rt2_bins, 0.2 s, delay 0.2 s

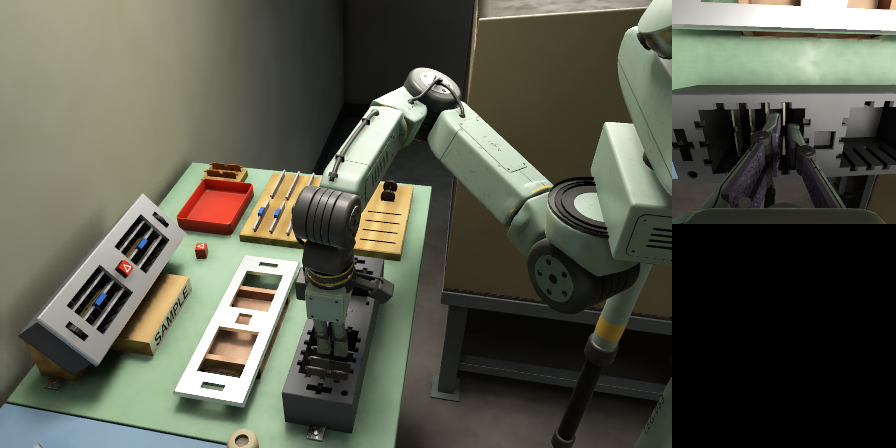R 564 96 39, 0 -7 -100, 0 -100 7, 8. Base. Camera 428 666 706, 18 -78 -61, -98 -21 -2

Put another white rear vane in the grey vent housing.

0 133 109 138 129 128 128 237 128 128 128
